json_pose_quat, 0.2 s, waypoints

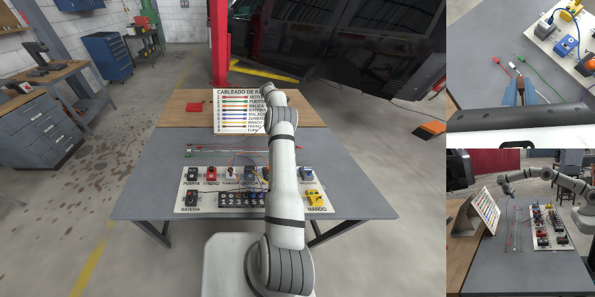R 710 -194 1024, -36 -47 -81, -78 62 -2, 13. Base. Head 0 46. Camera 5 150 1561, 70 0 -72, 0 -100 0
{"arm": {"position": [0.710, -0.194, 1.024], "rotation": [0.276, 0.409, -0.858, 0.141], "gripper": 0.013}, "base": [0.000, 0.000, 0.000], "head": [-0.001, 0.801]}

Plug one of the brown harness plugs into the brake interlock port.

{"arm": {"position": [0.681, -0.146, 1.043], "rotation": [0.221, 0.275, -0.933, 0.069], "gripper": 0.000}}
